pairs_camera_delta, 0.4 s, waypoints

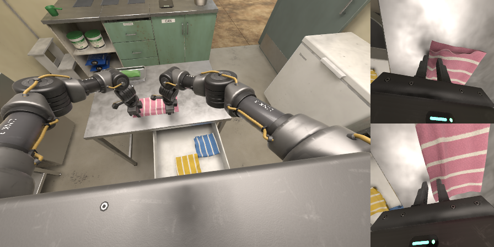R -101 -79 820, -11 37 92, -14 -93 35, 22. L -288 -61 809, -1 42 91, -13 -90 42, 22. Base. Head -7 60. Camera 1536, 0 -50 -87

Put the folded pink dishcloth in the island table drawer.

R: position x=+3 y=+13 z=-14 rotation rx=-0.3 ry=-0.1 rz=+0.0 | L: position x=+2 y=+12 z=-15 | base forward=+0 left=+0 turn_left=+0.0
